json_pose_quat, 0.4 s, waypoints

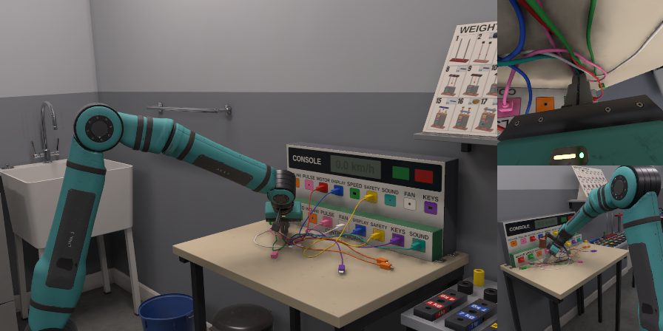R 808 80 20, 30 57 -76, -88 48 1, 2. Camera 67 -1405 531, 38 91 -18, 92 -39 -4
{"arm": {"position": [0.808, 0.080, 0.020], "rotation": [0.294, -0.478, 0.809, 0.178], "gripper": 0.002}}

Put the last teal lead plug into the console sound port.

{"arm": {"position": [0.800, 0.055, 0.028], "rotation": [0.344, -0.304, 0.880, 0.120], "gripper": 0.003}}
